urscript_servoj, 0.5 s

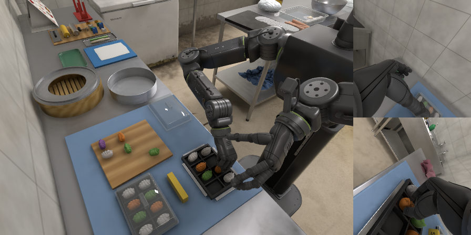R joints 62 46 -80 123 60 -50 -17, 429 -37 40, 33 2 -95, 2 100 3, 6, tips 13 26 105, 13 51 106, 5 36 62, -8 34 55, -18 33 50. L joints 134 32 -120 125 -128 69 3, 545 59 315, 65 -59 -48, -61 -78 14, 81, tips 13 10 103, 18 -89 104, 3 -90 105, -11 -90 102, -24 -88 86. Torso joints 708. Camera 772 182 671, -40 -57 -72, -82 57 0
servoj([1.0818, 0.8069, -1.3993, 2.1517, 1.0457, -0.8664, -0.2948]) # right
rq_move(237) # right
set_thumb([0.013, 0.026, 0.105]) # right
set_index([0.013, 0.051, 0.106]) # right
set_middle([0.005, 0.036, 0.062]) # right
set_ring([-0.008, 0.034, 0.055]) # right
set_little([-0.018, 0.033, 0.050]) # right
servoj([2.3459, 0.5622, -2.1007, 2.1820, -2.2305, 1.2023, 0.0528]) # left
rq_move(0) # left
set_thumb([0.013, 0.010, 0.103]) # left
set_index([0.018, -0.089, 0.104]) # left
set_middle([0.003, -0.090, 0.105]) # left
set_ring([-0.011, -0.090, 0.102]) # left
set_little([-0.024, -0.088, 0.086]) # left
set_torso([0.708])

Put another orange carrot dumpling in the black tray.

servoj([1.0852, 0.8107, -1.3971, 2.1531, 1.0525, -0.8677, -0.2978]) # right
rq_move(209) # right
set_thumb([0.013, 0.018, 0.105]) # right
set_index([0.013, 0.059, 0.106]) # right
set_middle([0.005, 0.036, 0.061]) # right
set_ring([-0.008, 0.034, 0.056]) # right
set_little([-0.017, 0.033, 0.050]) # right
